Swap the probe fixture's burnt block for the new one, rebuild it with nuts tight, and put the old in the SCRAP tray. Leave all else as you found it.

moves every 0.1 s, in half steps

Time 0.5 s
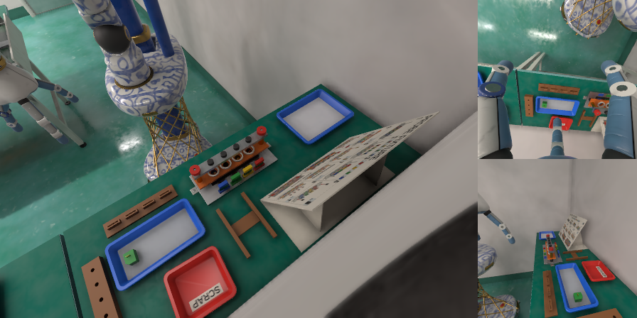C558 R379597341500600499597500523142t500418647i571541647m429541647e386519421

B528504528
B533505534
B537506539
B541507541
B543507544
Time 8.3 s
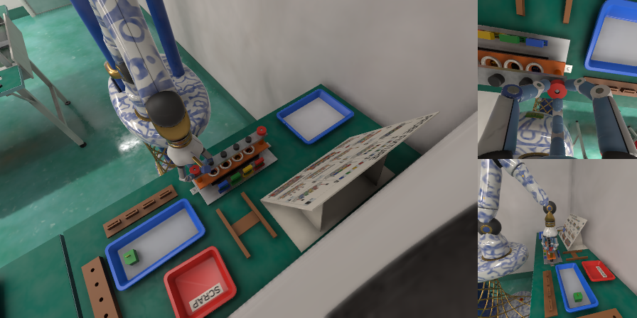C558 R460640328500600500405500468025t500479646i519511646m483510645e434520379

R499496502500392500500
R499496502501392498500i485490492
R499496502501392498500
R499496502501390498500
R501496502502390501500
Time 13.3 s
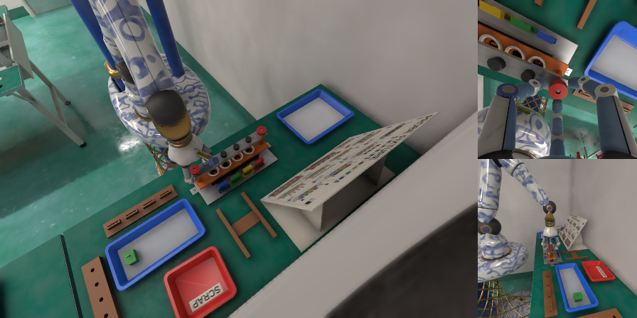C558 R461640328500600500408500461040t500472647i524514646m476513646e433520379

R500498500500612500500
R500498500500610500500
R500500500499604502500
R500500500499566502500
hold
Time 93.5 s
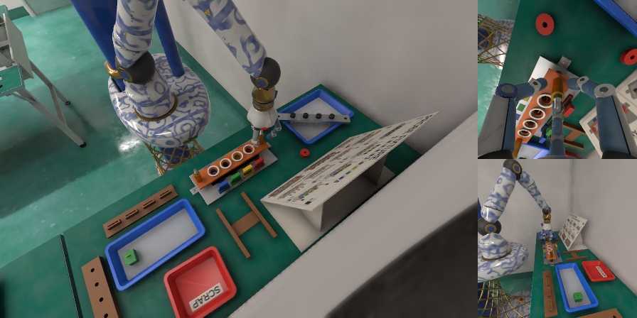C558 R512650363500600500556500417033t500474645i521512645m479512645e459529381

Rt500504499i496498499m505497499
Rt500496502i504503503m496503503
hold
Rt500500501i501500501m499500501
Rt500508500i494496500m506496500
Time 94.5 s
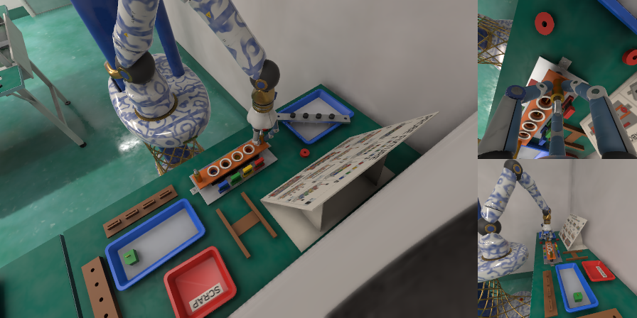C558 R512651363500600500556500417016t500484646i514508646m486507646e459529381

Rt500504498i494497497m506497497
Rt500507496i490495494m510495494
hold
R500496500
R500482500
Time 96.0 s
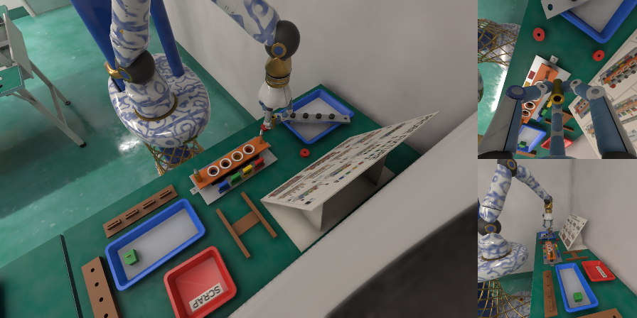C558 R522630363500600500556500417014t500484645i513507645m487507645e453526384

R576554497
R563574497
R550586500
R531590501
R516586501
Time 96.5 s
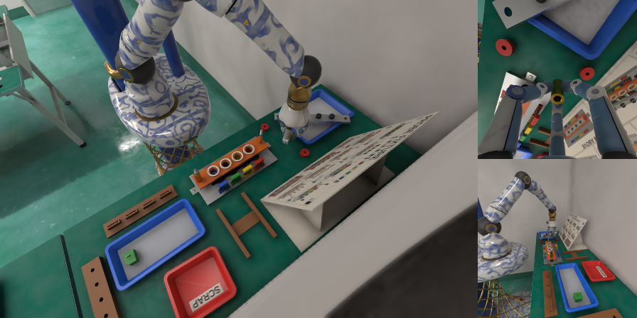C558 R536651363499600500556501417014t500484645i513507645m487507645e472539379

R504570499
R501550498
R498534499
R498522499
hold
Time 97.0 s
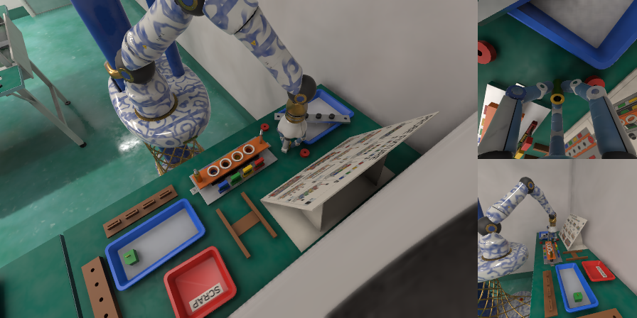C558 R536662363500600500556500417014t500484645i513507645m487507645e477546378

R500502500m509497496
hold
hold
R500498500t500504499i493497497m507498497
Rt500501499i498499499m503499499
R500496500t500499500i501500500m499500500
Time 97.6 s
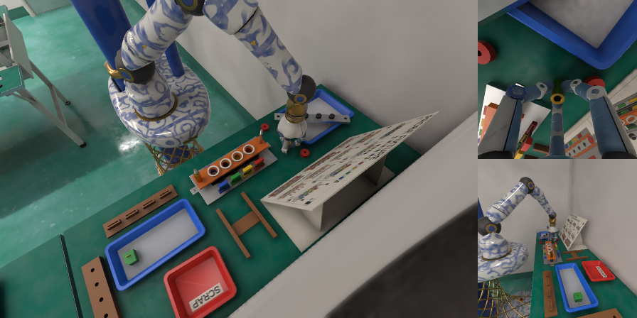C558 R537662363500600500556500417016t500484645i514508646m487507646e477546378

R500494500t500499500i501501500
R500480500t500498500i501501500m498501500
R500462500t500498500i502501500m498501500
R498442499t500494500i505503500m494504500
R496428499t500493500i507504500m493505500
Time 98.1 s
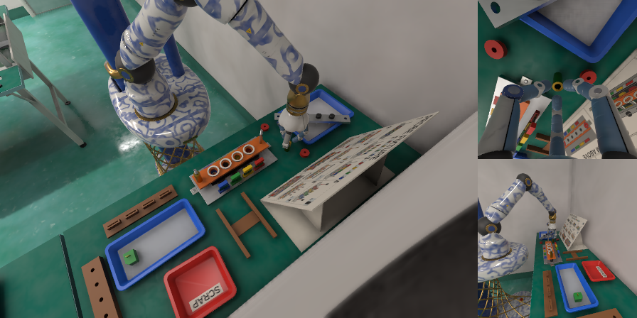C558 R536652363500600500556500417025t500479646i518510646m482510646e474542379

R484414491t500493501i506504501m494504501
R465410484m496503501
R443420473
R425438466
R414454461
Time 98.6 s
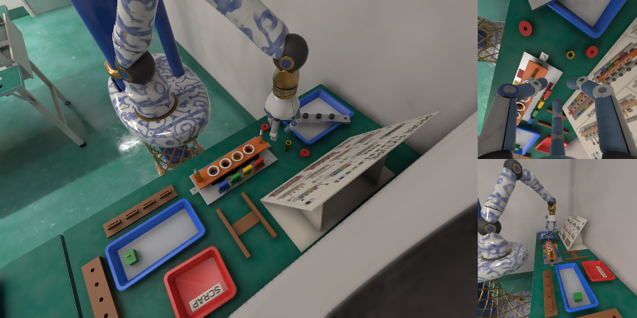C558 R522632356501600500556499417037t500474646i523513647m477513647e458529380

R408464457
R405474456i501500500
R403480455
R403482455
R401484453
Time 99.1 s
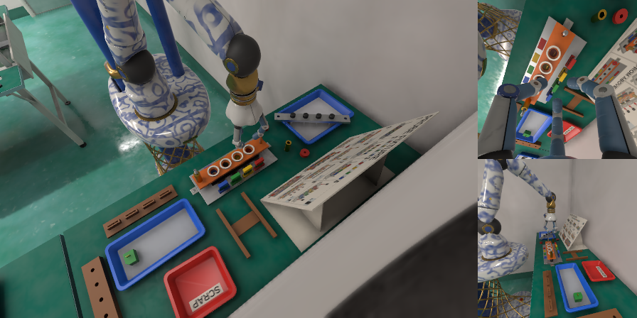C558 R497625344501600500556499417037t500474646i523513647m477513647e440521383

R401488453
R403492455
R403498455
R403510455
R410530457
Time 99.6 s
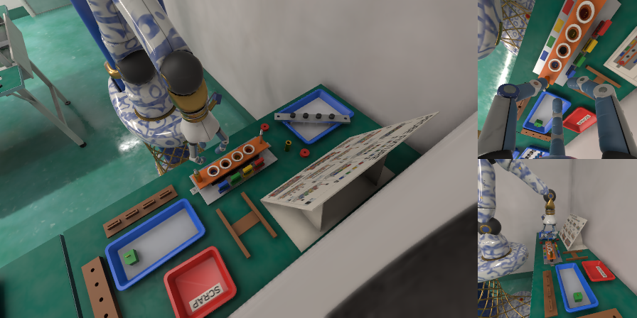C558 R470625332501600500556500417037t500474647i524513647m477513647e429518386

R423552463
R448572477
R474582488
R490572497
R498556499
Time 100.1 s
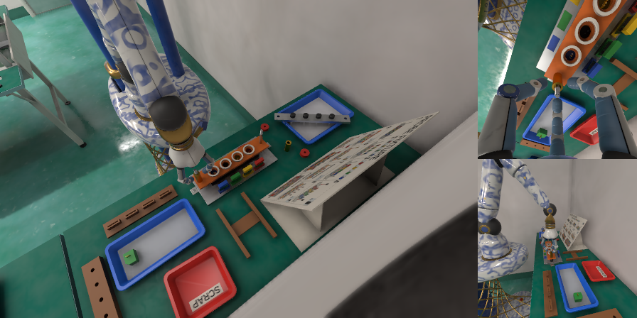C558 R460644328500600500556501417037t500473647i524513647m477513647e433521376

R499544502
R500538500
R500522500
hold
hold
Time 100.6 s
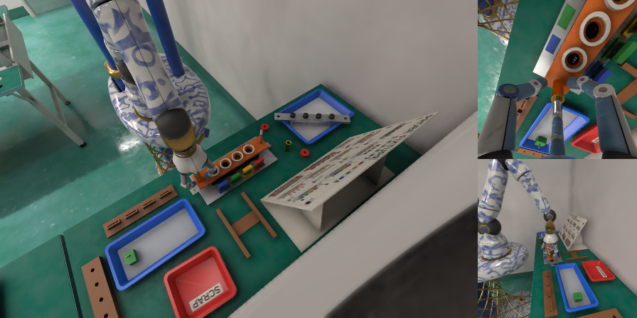C558 R460651328500600500556500417037t500473647i524513647m477513647e437523371

hold
Rt500503500i497499500m503498500
Rt500508500i492496500m507496500
Rt500512500i489494500m510494500
Rt500502500i497498499m504498499
Rt500506497i492495496m508495496
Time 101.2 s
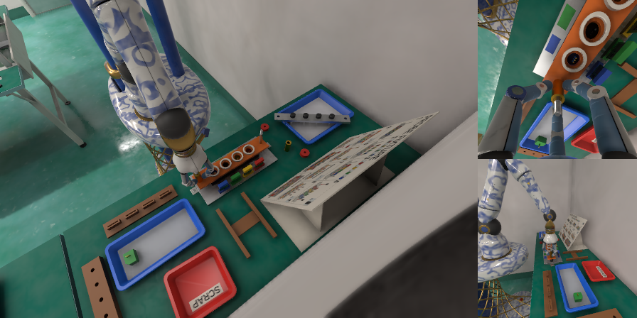C558 R460651328500600500556500417019t500483647i515509647m485509647e437523371

Rt500503500i497498500m503498500
Rt500504499i496498499m504498499
Rt500505499i493496497m508496497
R500498500t500508496i489494494m511494494
R500482500
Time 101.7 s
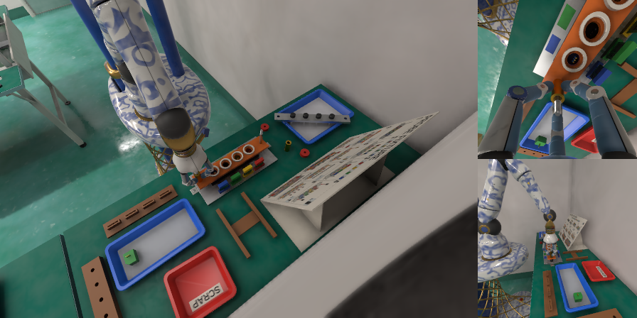C558 R460650328500600500556500417015t500485646i514507646m487508646e437523371

R500466500
R500454500
R500448500t500506497i490495495
R500448500
R500448500
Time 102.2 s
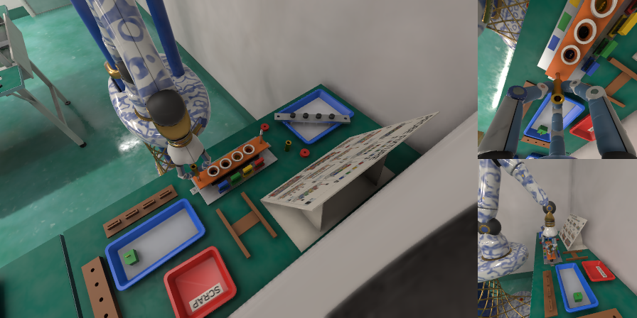C558 R460638328500600500556500417014t500485646i513507646m487508646e431519379

R504444499
R512442501
R538450507
R567462513
R587488517
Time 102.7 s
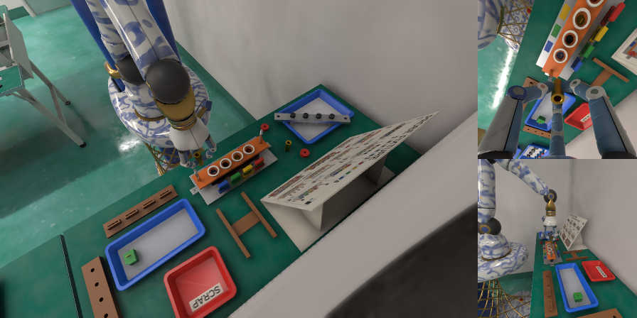C558 R468625330500600500556500417014t500485646i513507646m487508646e428518385

R595514517
R597534518
R594542519
R591544518
R589546517
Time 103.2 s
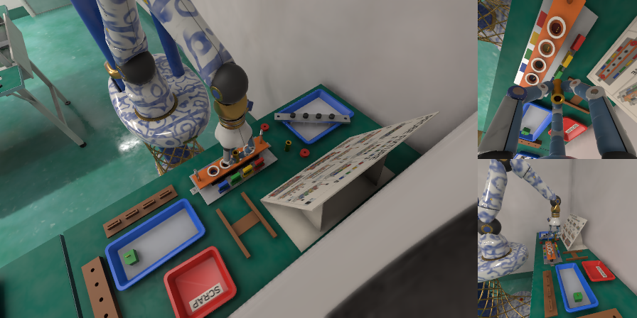C558 R494633334499600500556501417014t500485646i513507646m487508646e444523376

R591548518
R591550518
R589552517
R585554516i489496494
R575560513
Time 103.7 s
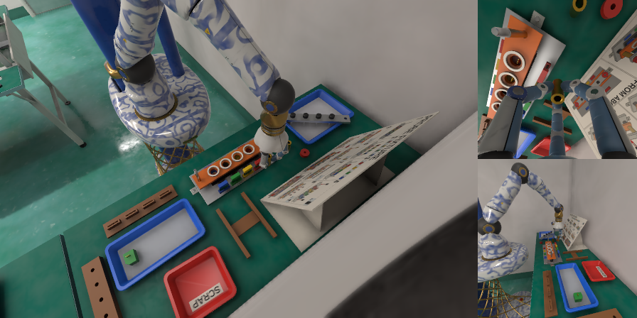C558 R518646339499600500556501417014t500485646i513507646m487508646e463535371

R561566511
R538560507
R518548503
R506534500
R500522500
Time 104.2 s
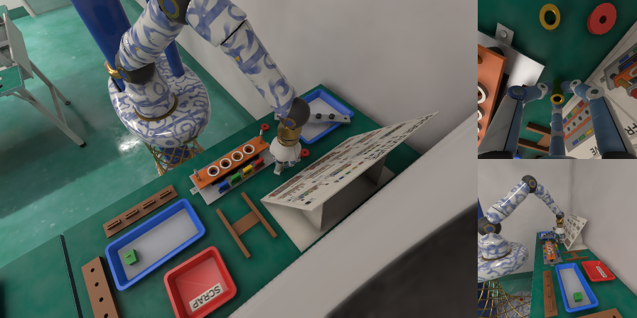C558 R528661340499600500556500417014t500485646i513508645m486507646e473545368

R498510499i490496495m511495494
hold
hold
hold
R500500500t500503499i495498498m506498498
R500498500t500499500i499500500m500500501
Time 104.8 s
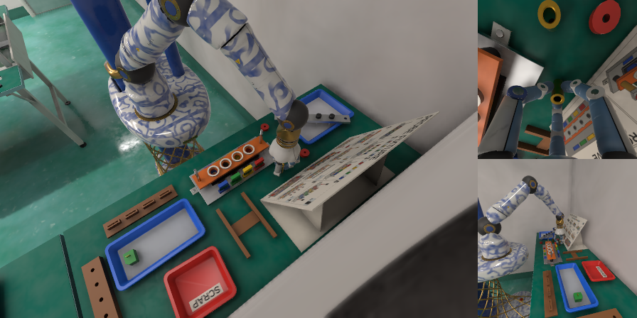C558 R528662340500600500556500417015t500485646i513508646m487508646e473546368

Ri501500500m499500500
R500496500t500498500i501501500m499500500
R500484500t500498500i502501500m498501499
R500470500t500497500i502502500
R498462501t500491500i507504500m492505500
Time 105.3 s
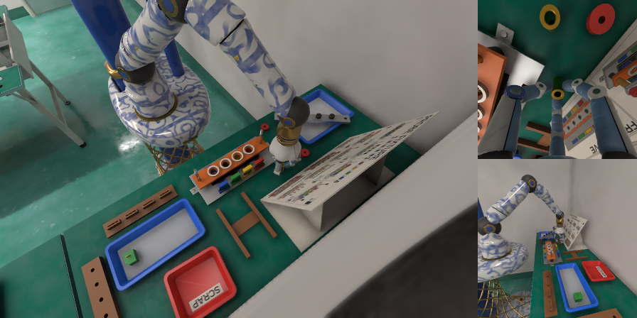C558 R528658340500600500556500417020t500482646i516509646m484509646e472544369

R498460501t500486500i512507500m488507500
R490462499t500482501i516509501m484509501
R479466500t500482500i517510500m483510500
R468474501t500482500i517510500m483510500
R464482502t500483500i516509500m484510500
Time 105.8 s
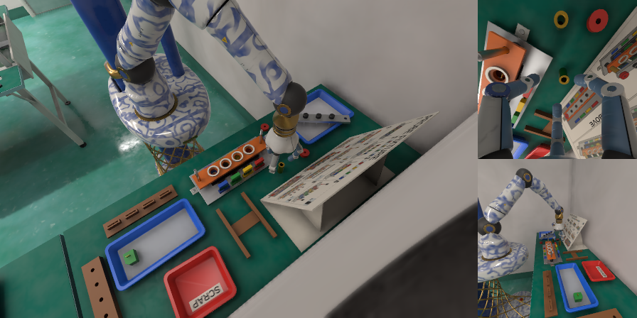C558 R524649341500600500556500417068t500457646i536521647m464521647e466538371

R460488501
R458492502
R458494502
R458496502
R458496502
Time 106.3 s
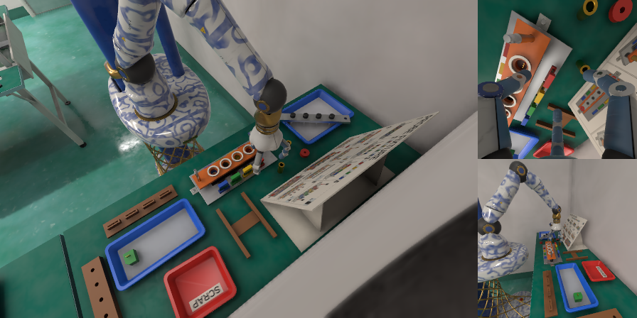C558 R512647341500600500556500417092t500446647i546527647m453527647e459532373

R458496502
R456496500
R456498500
R458498502
R458498502
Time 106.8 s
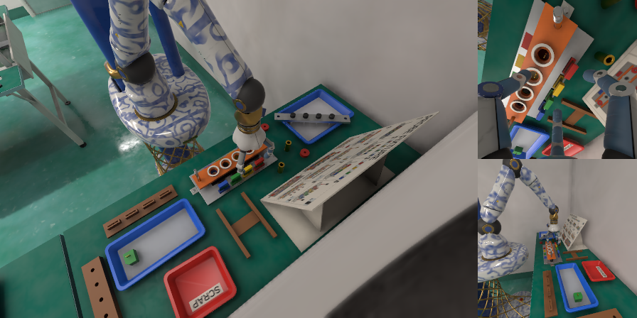C558 R501646342500600500556500417092t500446647i547527647m453527647e452527374

R458500502
R458504500
R460512501
R464520502
R477528502
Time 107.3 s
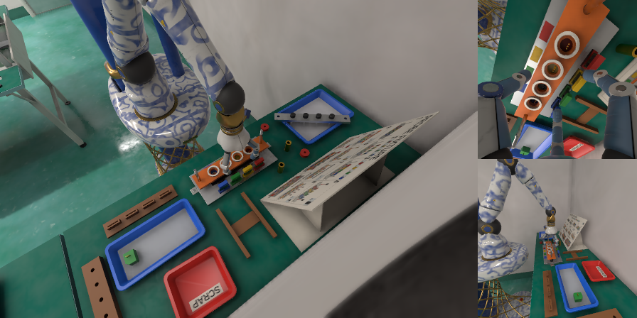C558 R490649342500600500556500417092t500446647i547527647m453527647e447525375

R489536501
R496538499
R498532499
R500518500
hold
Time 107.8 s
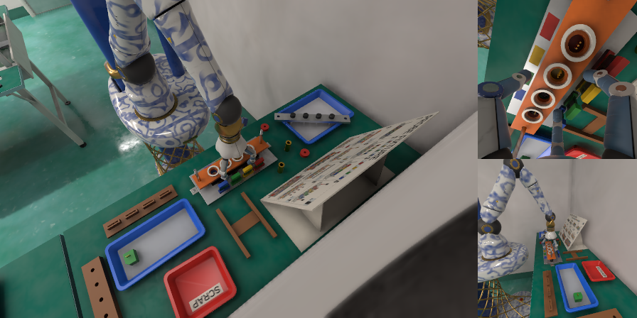C558 R488657342500600500556500417092t500446647i547527647m453527647e451528371

R500500500
hold
Rt500503500i498499500m502498500
Rt500509500i493496500m507496500
Rt500512500i490494500m510494500
Rt500512500i490494500m510494500
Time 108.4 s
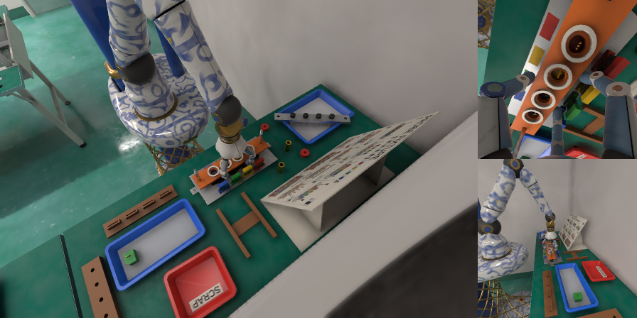C558 R488658343500600500556500417076t500453647i539523647m460523647e451528371

Rt500501500i498498500m503498500
Rt500504499i496498499m504497499
Rt500511497i490493497m510493497
Rt500518496i483489495m517489495
Ri486490496m514490496
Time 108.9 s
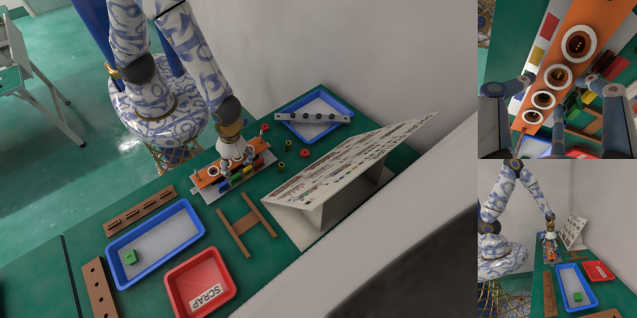C558 R488658342500600500556500417064t500454646i530521645m470521645e451528371

Rt500522495i488488496m512488496
Rt500521496i492488497m508488497
Rt500520496i493487497m507487497
hold
Ri494486497m506486497
hold
R500492500i495486497m505485497
R500482500
R500468500
R500460500t500521496i496485498m504485498
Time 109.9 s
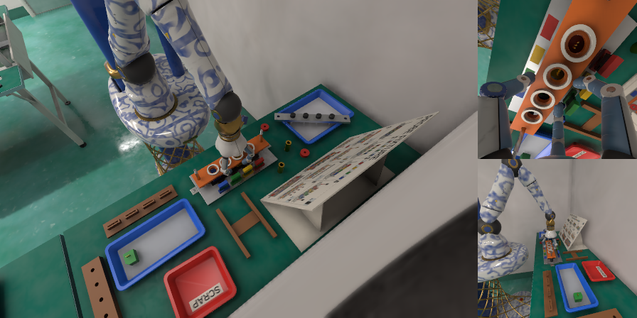C558 R488654342500600500556500417062t500453646i529519645m471519645e449527373

R500454500
R500454500
R500454500i497485497m503485497
R500454500
R500456500
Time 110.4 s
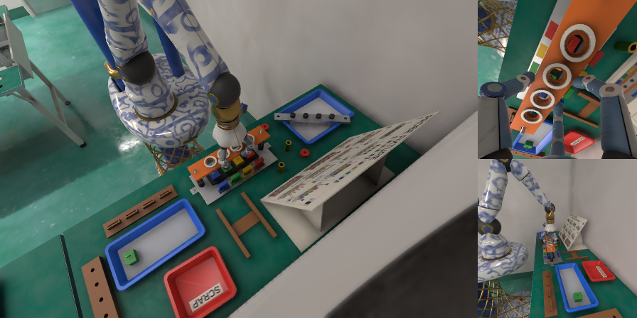C558 R488642342500600500556500417062t500452647i529519646m470519646e442522378

R500460500
R500470500
hold
hold
hold
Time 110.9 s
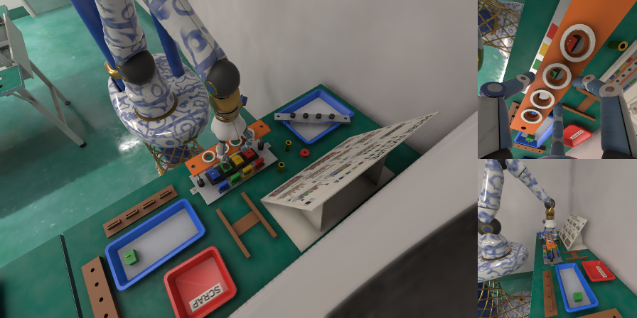C558 R488636342500600500556500417062t500452647i529518646m470519646e439521381

R500498500
R500496500
R505480504500502500500
R515466513500504500500
R539464532500508500500
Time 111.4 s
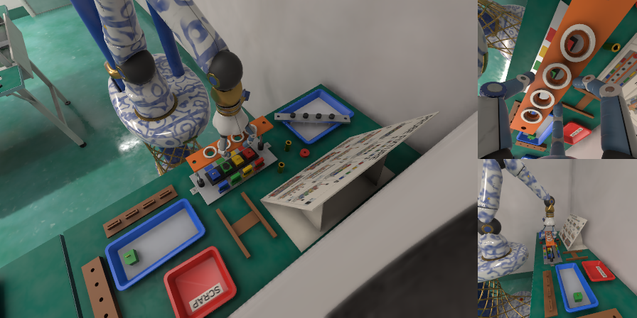C558 R491631344500600500554500416062t500452647i529518646m470519646e438520383

R563470547500512500500
R577484560500514500500
R579498564502516501500
R581504565502516499500
R583506566501516498500
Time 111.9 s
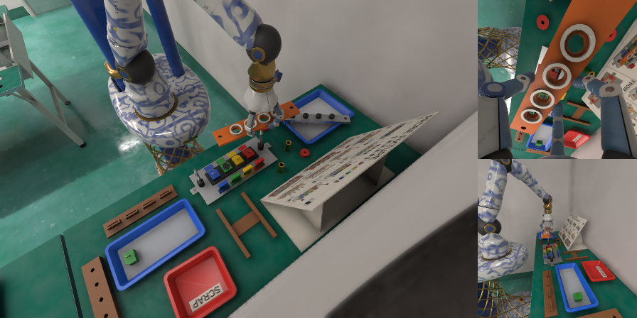C558 R512629361500600500542500409062t500452647i529518646m470519646e446522385

R583506566501516498500
R583506566501516498500
R583508566501516498500
R581508565501516498500
R581506565501516498500
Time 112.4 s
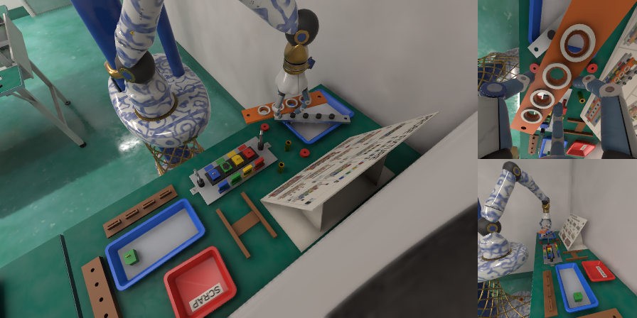C558 R535631379500600500527500404062t500452647i529518646m470518646e462530388

R581506565501516498500
R584508564501516498500
R584510564501516498500
R582512563501516498500
R582518563501516498500
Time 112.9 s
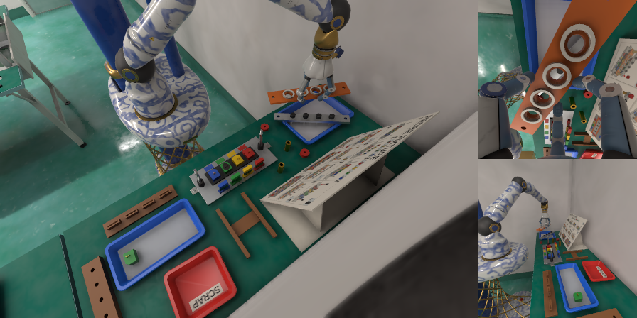C558 R558634396500600500512500401062t500452647i529518646m470518646e479543395

R580528563499516498500
R575540559499516498500
R563554547501512498500
R550564535501510498500
R529558521
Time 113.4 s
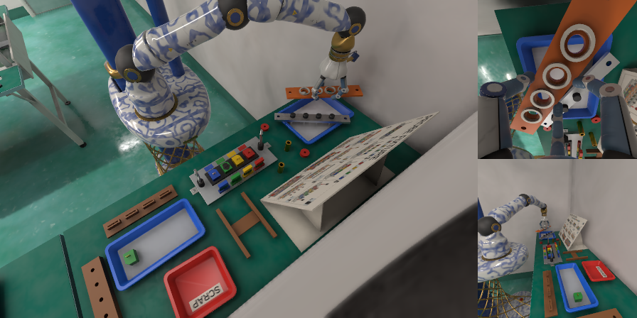C558 R575647410500600500499500400062t500452647i529518646m470518646e494567403

R512544508
R504522499
hold
hold
R498498499
